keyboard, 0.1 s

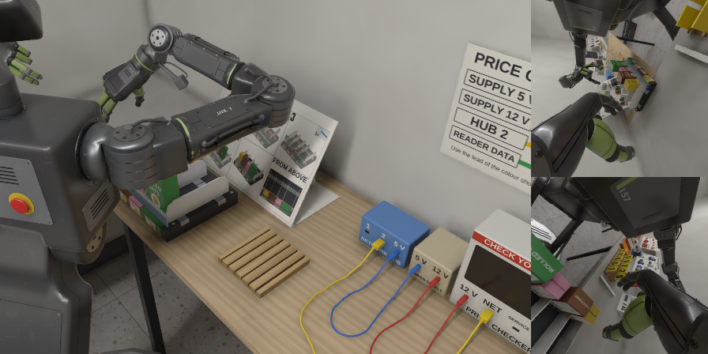R -357 607 1073, -32 86 39, -74 3 -67, 80, tips 15 -1 125, 24 94 125, 6 94 125, -10 40 66, -21 39 60. L -656 601 1262, 49 75 45, -68 1 73, 69, tips 15 -5 124, 24 -89 125, 6 -89 125, -10 -40 66, -22 -39 60. Base. Camera 887, 0 61 80, 100 0 0

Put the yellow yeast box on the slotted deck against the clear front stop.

esc
